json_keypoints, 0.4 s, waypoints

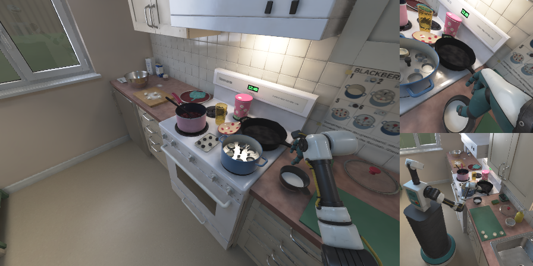R 559 -386 1068, 9 14 -99, 95 -30 4, 35, tips 15 12 124, 15 81 125, 7 43 74, -10 40 66, -22 39 59. Base. Head 2 38. Camera 78 -2 1564, 79 3 -62, 3 -100 0
{"arm": {"points": [548.2, -402.5, 1186.5, 532.5, -377.8, 1066.9, 584.8, -394.2, 1069.3], "thumb": [14.6, 12.4, 124.0], "index": [15.1, 81.1, 125.1], "middle": [6.7, 43.4, 73.8], "ring": [-9.6, 39.8, 66.3], "little": [-21.5, 38.8, 59.4]}, "base": [0.0, 0.0, 0.000], "head": [0.034, 0.664]}

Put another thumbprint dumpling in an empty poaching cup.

{"arm": {"points": [502.9, -510.8, 1184.5, 498.2, -473.9, 1067.1, 543.4, -505.5, 1068.3], "thumb": [14.7, 12.1, 124.0], "index": [15.1, 81.3, 125.1], "ring": [-9.7, 39.8, 66.4], "little": [-21.5, 39.1, 58.7]}, "base": [0.1, 0.0, 0.000]}
